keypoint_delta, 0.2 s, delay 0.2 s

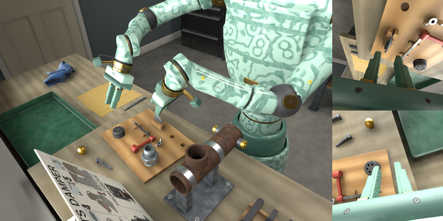R -222 494 690, -38 86 -33, -64 1 77, 26. L -42 502 653, -30 88 36, -68 6 -73, 26. Base. Camera 609, -3 62 79, 100 5 0

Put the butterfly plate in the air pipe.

R500500500501500499501500499 L481531520506503495514509486 B500500500
